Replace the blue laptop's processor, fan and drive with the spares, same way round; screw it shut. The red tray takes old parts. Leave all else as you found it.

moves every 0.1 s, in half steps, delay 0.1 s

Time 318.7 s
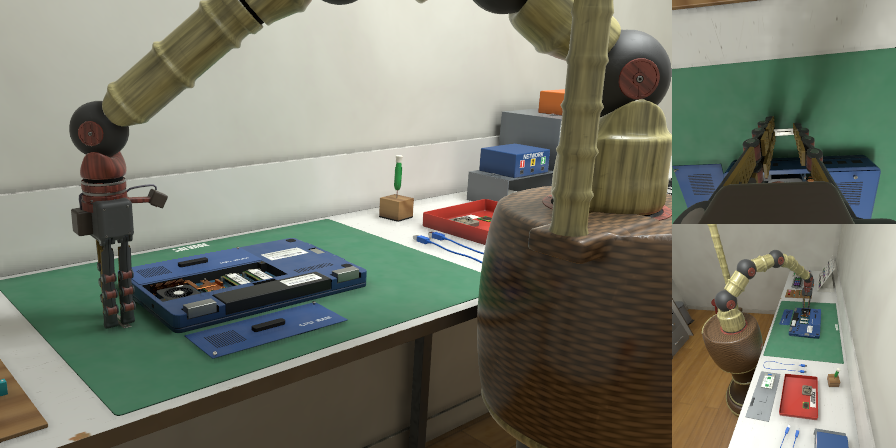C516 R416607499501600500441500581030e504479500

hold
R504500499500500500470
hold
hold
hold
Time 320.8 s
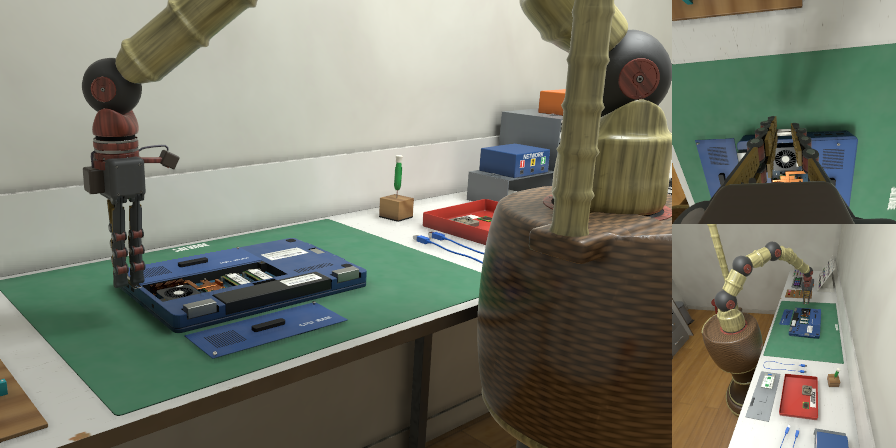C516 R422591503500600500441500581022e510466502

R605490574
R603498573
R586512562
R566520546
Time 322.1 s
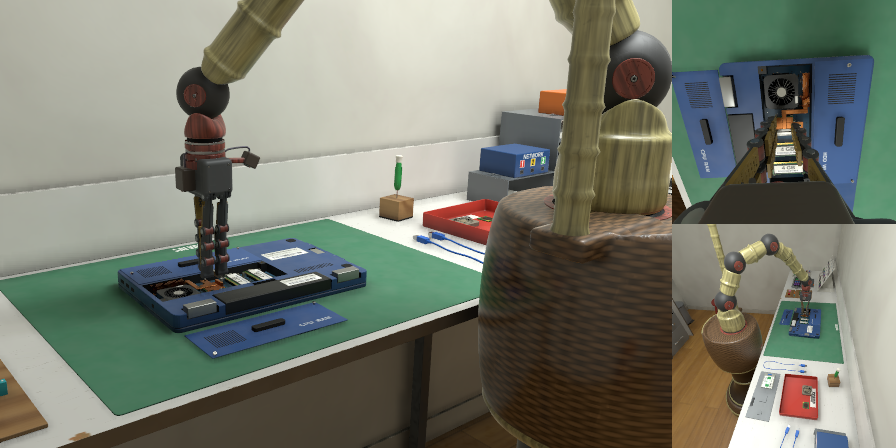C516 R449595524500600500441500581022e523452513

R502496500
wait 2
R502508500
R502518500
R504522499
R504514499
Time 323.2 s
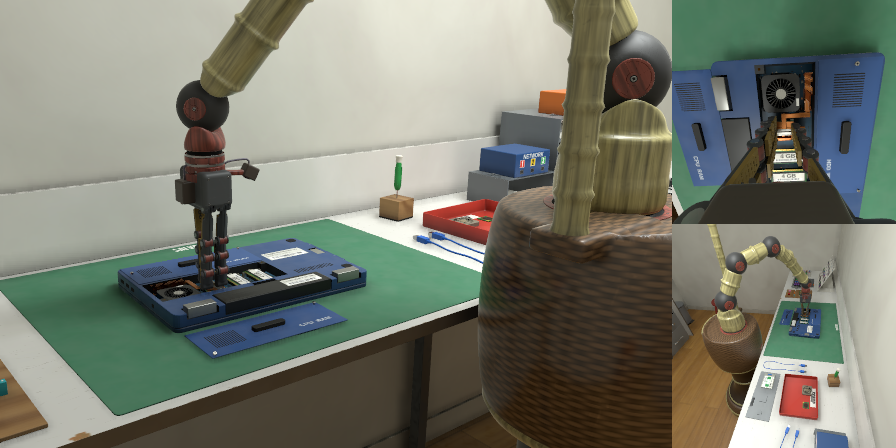C516 R449600524500600500441500581022e521455513

R510516500
R510520500
R512520499
hold
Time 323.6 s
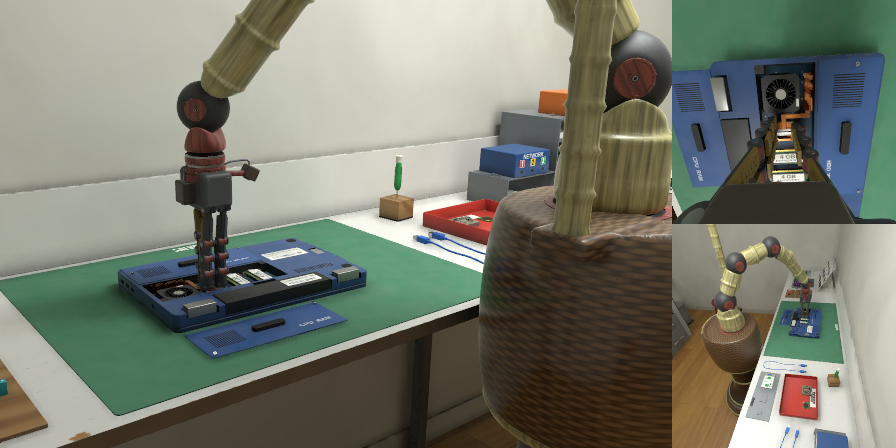C516 R449601524500600500441500581022e521456513

R510512500
R508504500
R506500501
R506496501
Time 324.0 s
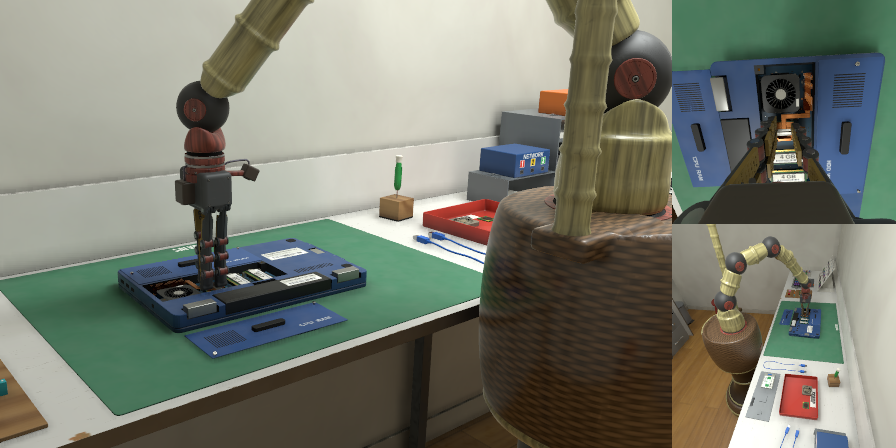C516 R449601524500600500441500581022e521456513

hold
hold
R506496501500500500510
R506496501500500500507
hold
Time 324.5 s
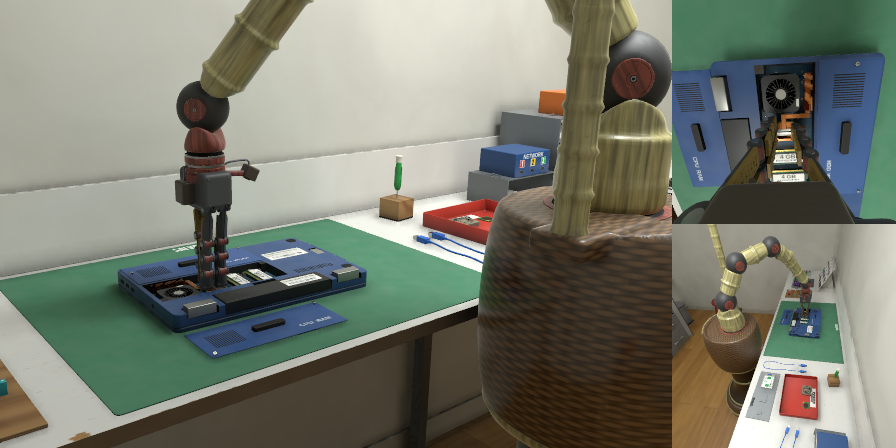C516 R449601524500600500441500581022e521455513

hold
hold
hold
hold
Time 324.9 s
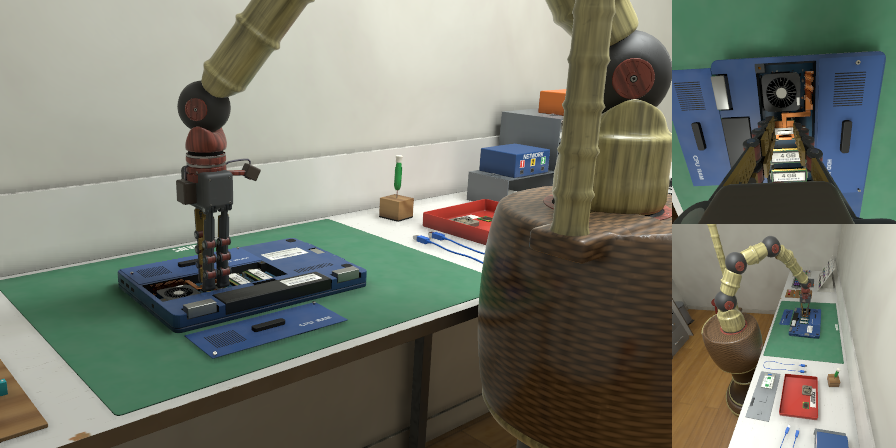C516 R449600524500600500441500581029e522455513

hold
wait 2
R502480500500500500537
R503464497500502500500
R511450487500514502500
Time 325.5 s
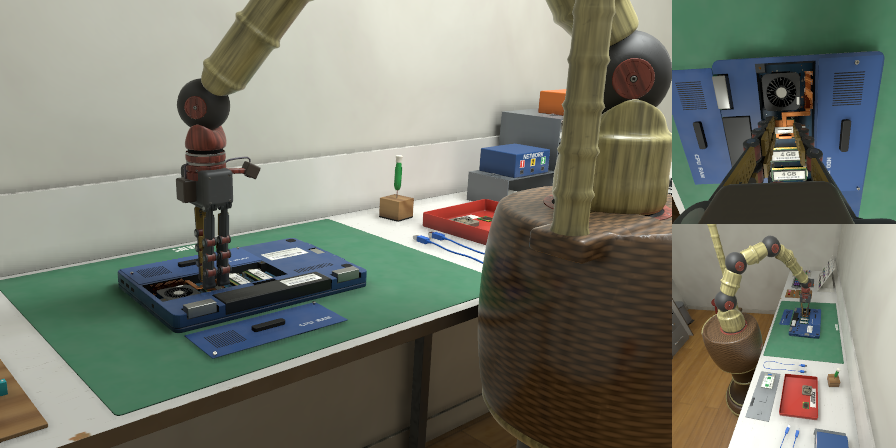C516 R449599524500600500441500581029e522455513

R527452473500534500500
R545462455500566500500
R558476439500592500500
R565488434500606500500
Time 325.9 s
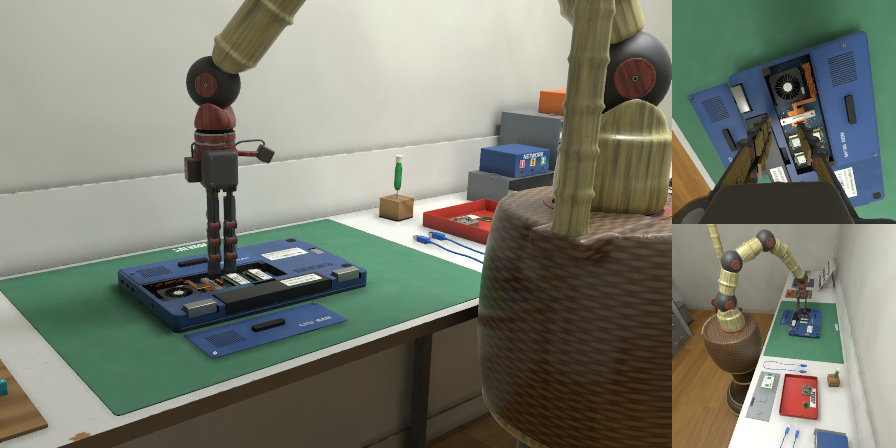C516 R455591517500600500471500596045e528447510

R564494432500610500500
R564500432500610500500
R565504434498606499500
R560514441498594499500
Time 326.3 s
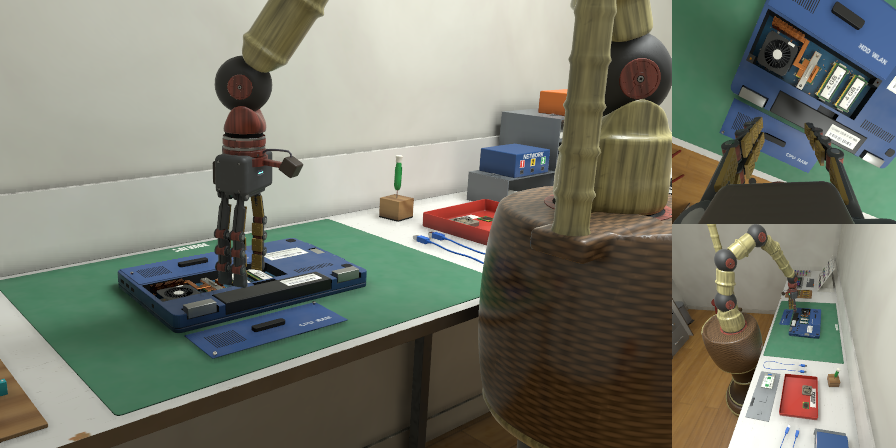C516 R468590503499600501547499588066e535441502

R548524452500574500500
R530528470500542500500
R513524487498516500500
R504514499
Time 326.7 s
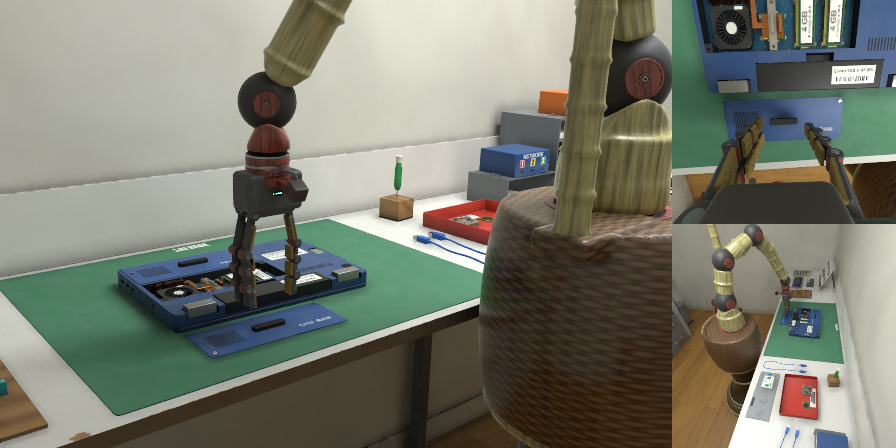C516 R476596494500600501580500560066e537440497

hold
hold
hold
R503496497
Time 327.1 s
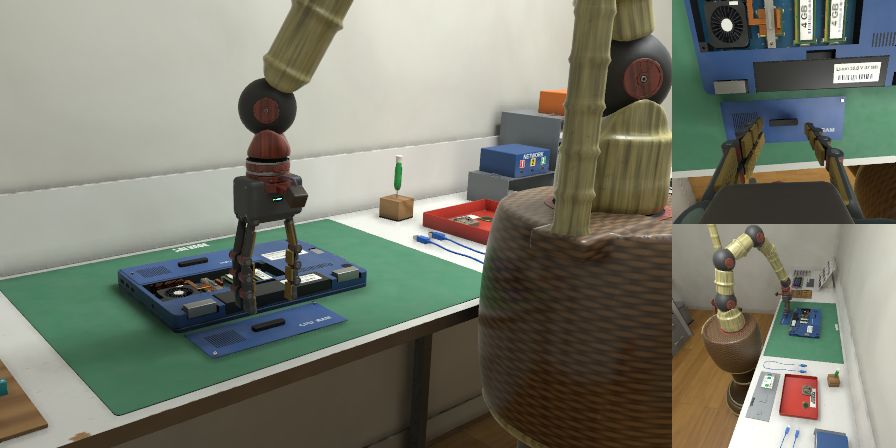C516 R476597495500600500580500560066e536442498

hold
hold
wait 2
R502508500500498500500
R502522500500496500500
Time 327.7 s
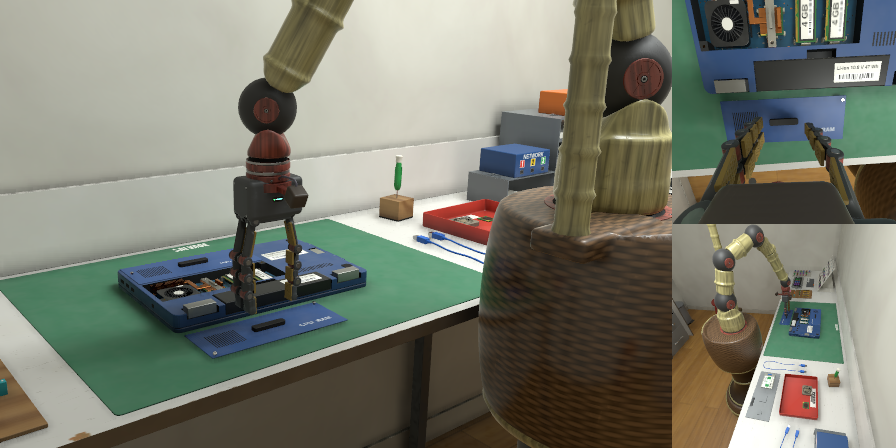C516 R477597494500600500580500560066e536442497

R502534500
R500534500500502500500
R502524500
R504512499
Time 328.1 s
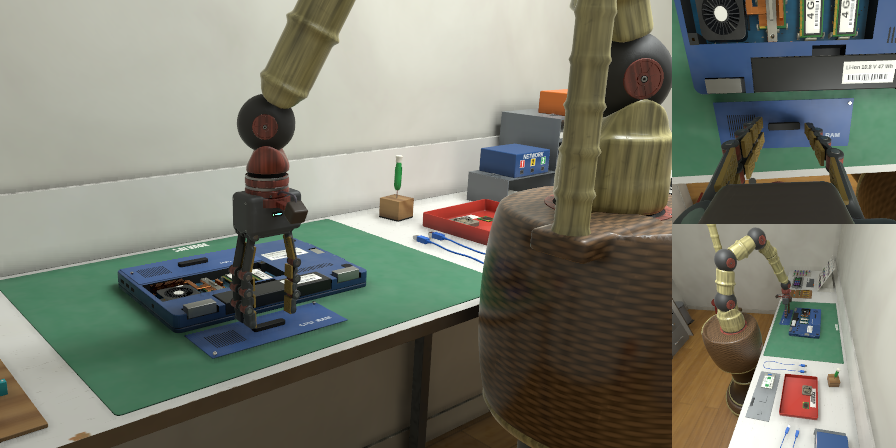C516 R476604494500600500580500561066e533446497

R504504499
hold
hold
hold
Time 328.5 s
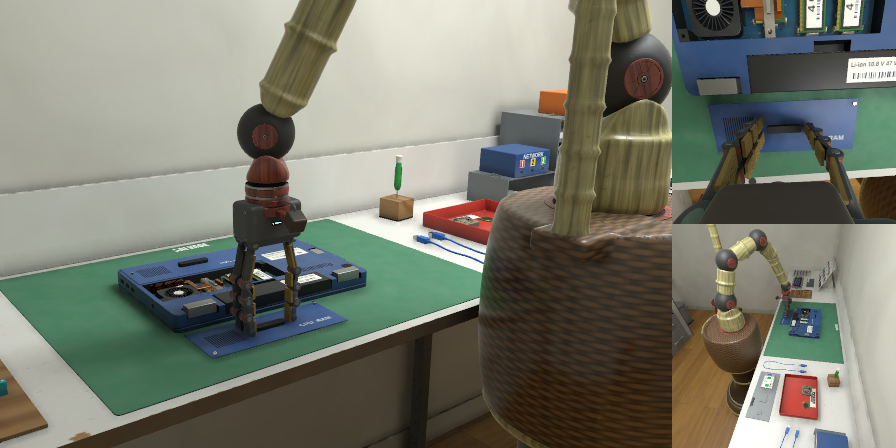C516 R476606494500600500580500560066e531447497

hold
R504496499500500500474
hold
hold
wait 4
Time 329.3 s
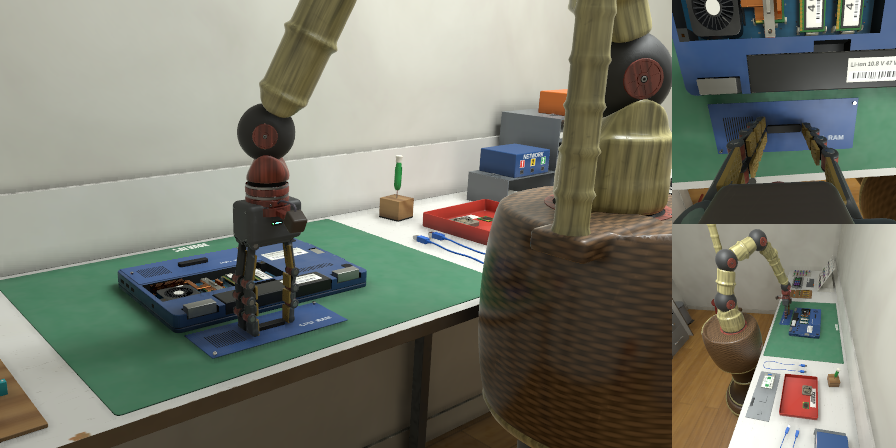C516 R476606494500600500580500560055e531447497

hold
hold
hold
hold
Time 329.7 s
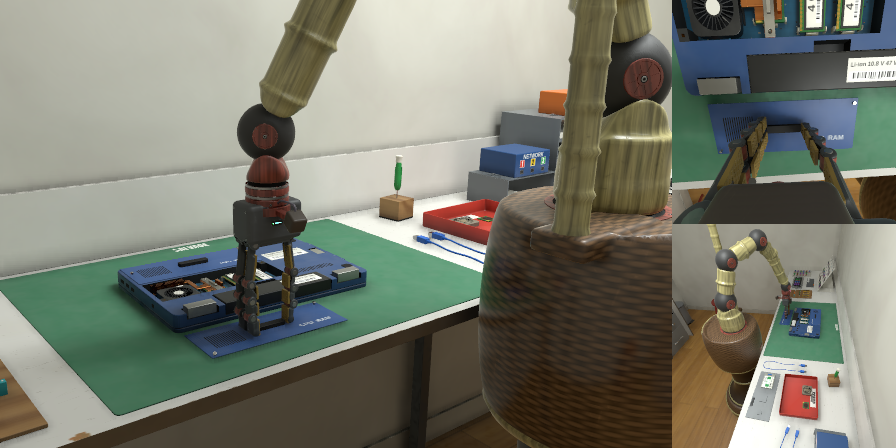C516 R476606494500600500580500560055e531447497

hold
hold
hold
R502482500
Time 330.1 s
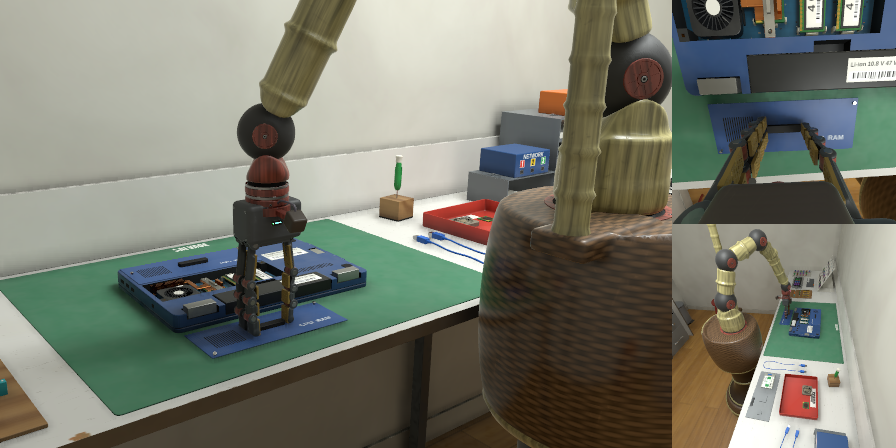C516 R476606494500600500580500560054e531447497

R502462500
R500438500
R499426504
R488432519
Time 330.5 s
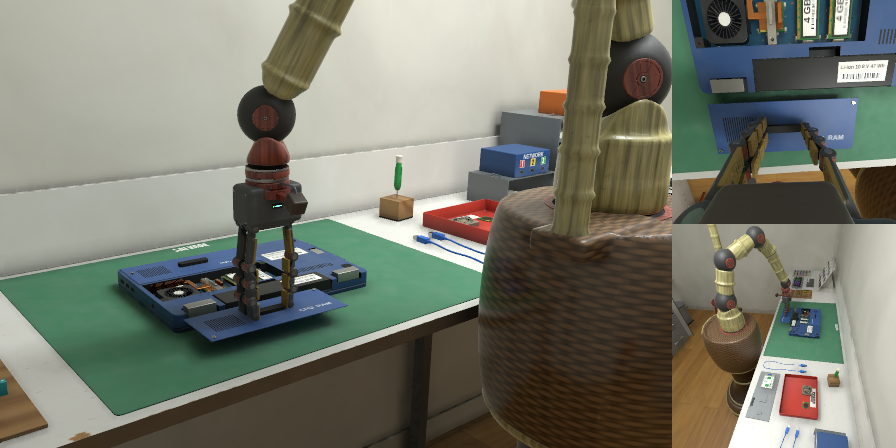C516 R476598494500600500580500560054e535443497

R473448541
R448468569500498500500
R433482592500496500500
R427496603
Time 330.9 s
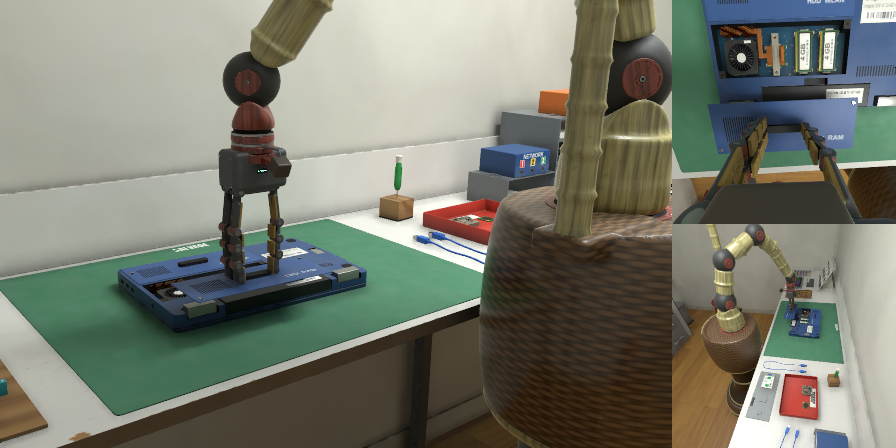C516 R469588505500600499579500561054e537439502

R429502601
R440510586
R456518566
R476522536
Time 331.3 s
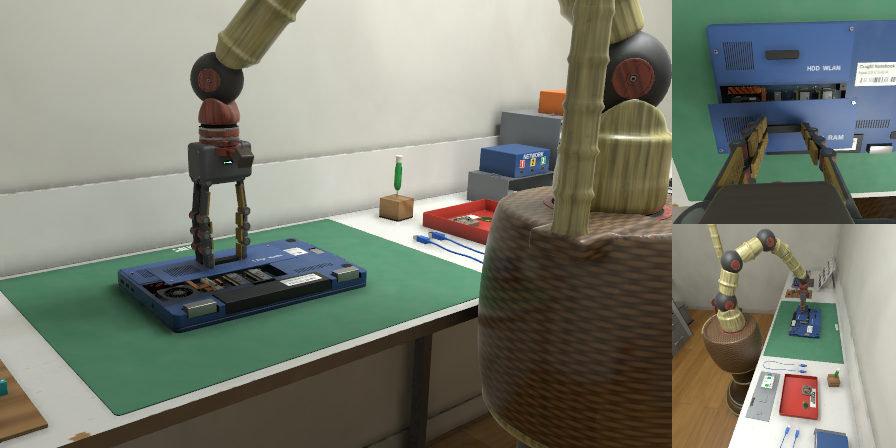C516 R454590524501600499579500562054e529446512

R491522514
R500512502
hold
hold
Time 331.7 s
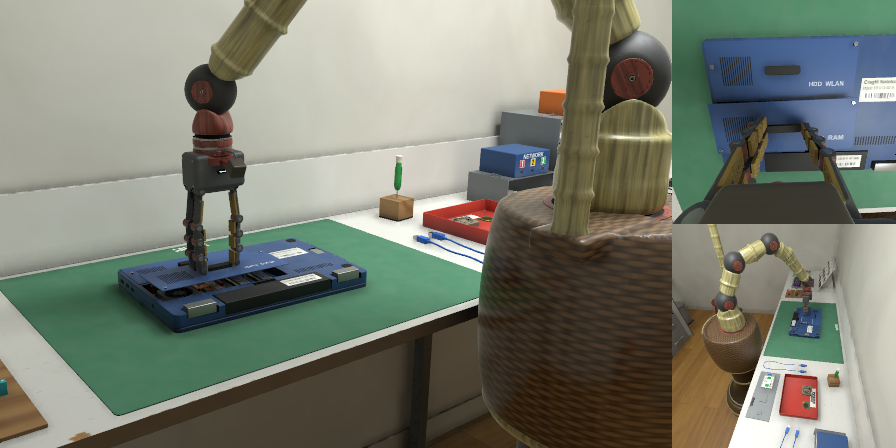C516 R452594528500600500579500562054e525451515

hold
hold
hold
hold
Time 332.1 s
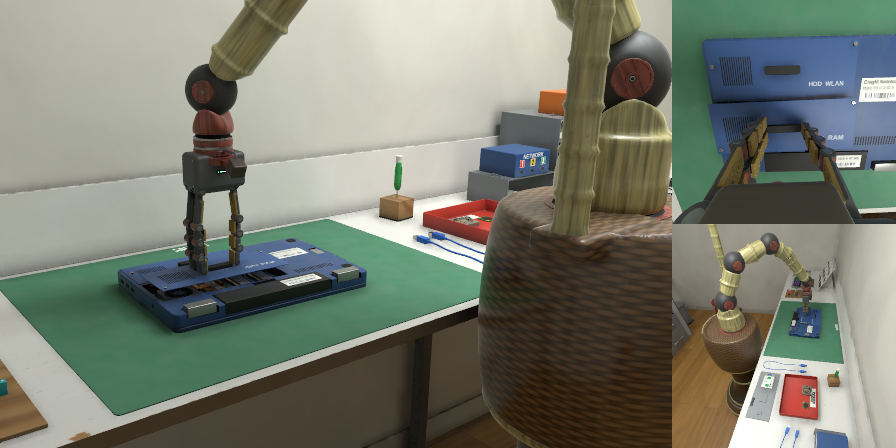C516 R452594528500600500579500562054e525451515

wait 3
R504500499500502500500
R504504501500506500500
R504506501
R502506500
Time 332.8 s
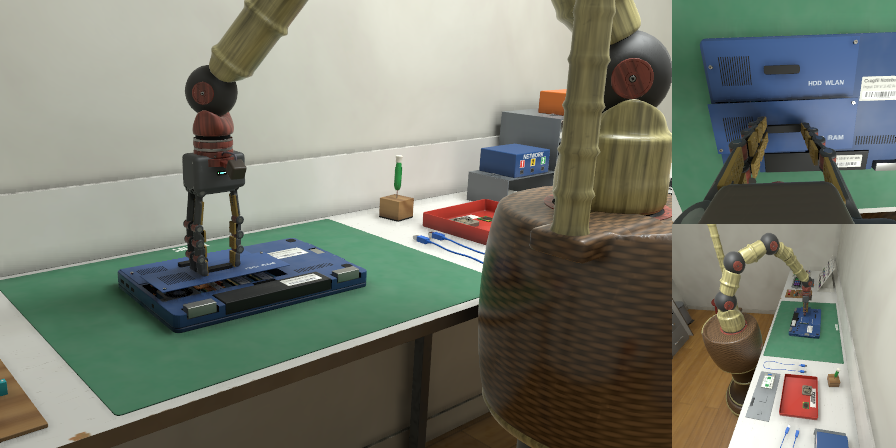C516 R452595528500600500580500560054e525451515

R502504500
R502502500
R502500500
hold
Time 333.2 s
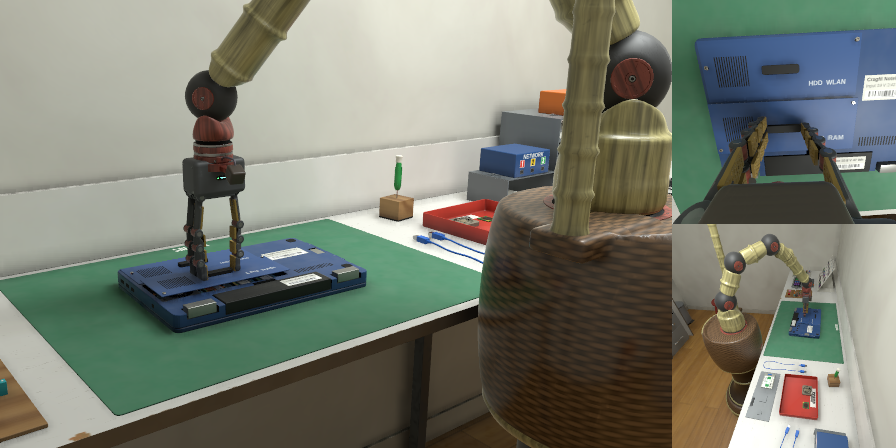C516 R452597528500600500580500559054e524452515

R504498499
hold
hold
hold
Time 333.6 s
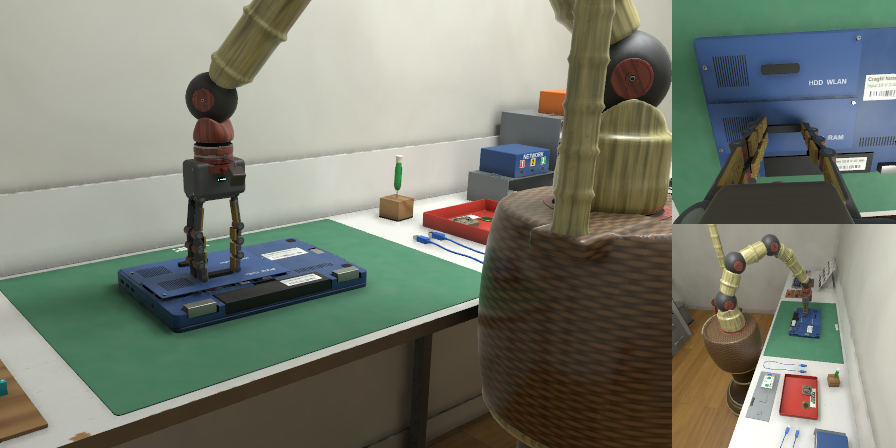C516 R452597528500600500580500559054e524452515

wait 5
R502494500
R500492500
hold
hold
R504498501
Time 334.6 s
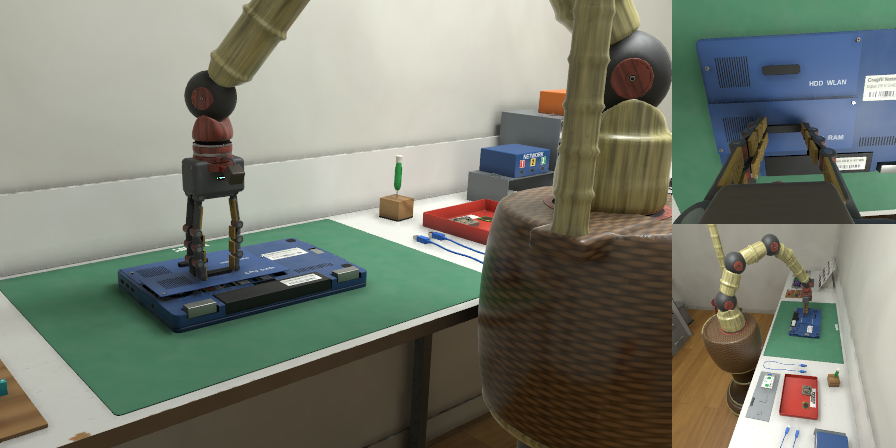C516 R451597528500600500580500559054e524452515

R504500501
hold
hold
hold
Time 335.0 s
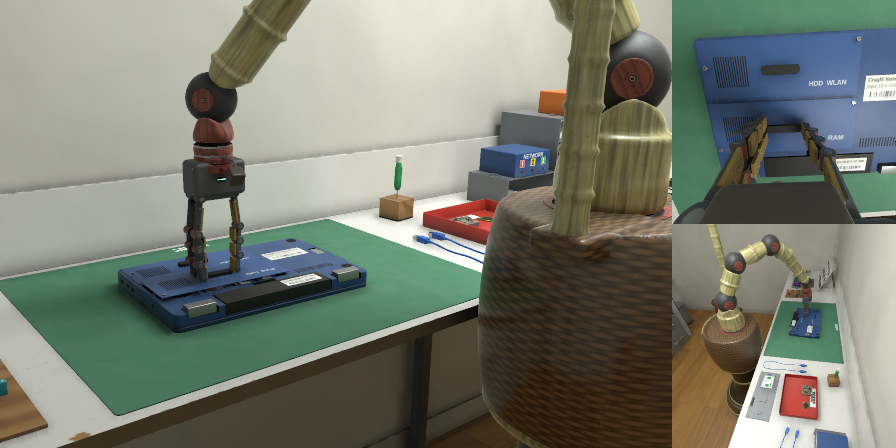C516 R452597528500600500580500559054e524453515

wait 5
R502494500
R502492500
hold
hold
R504498499
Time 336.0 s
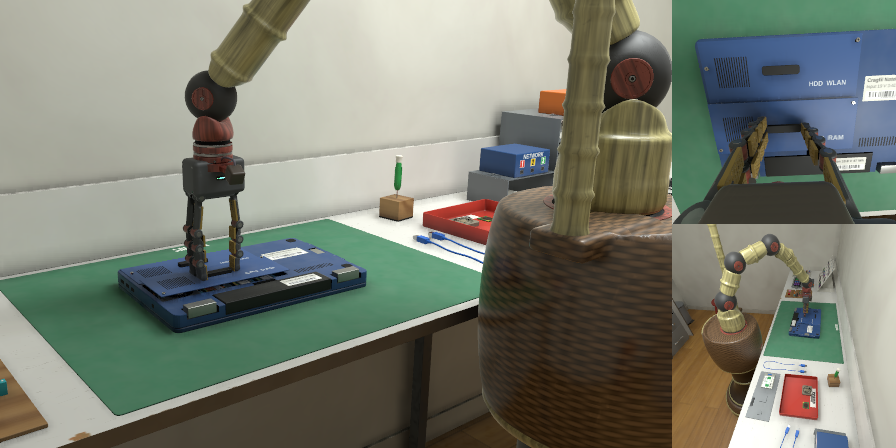C516 R452597528500600500580500559054e524452515

hold
hold
R502496500
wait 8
R504494499
hold
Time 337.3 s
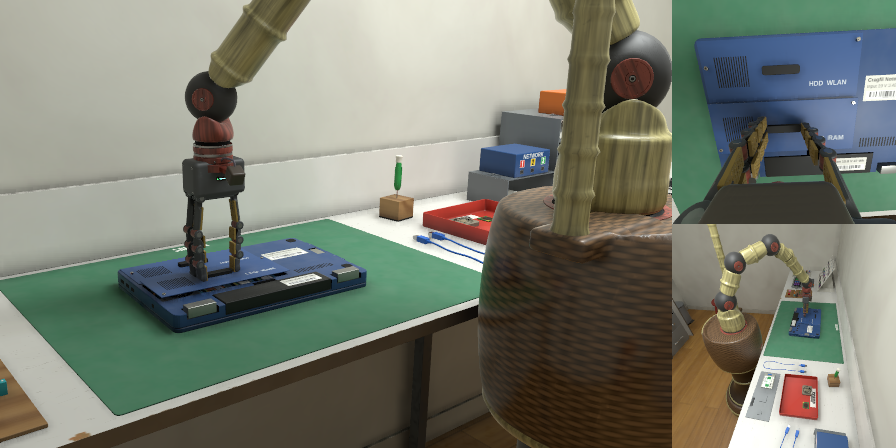C516 R452597528500600500580500559054e524452515

hold
R502498500
hold
R502498500
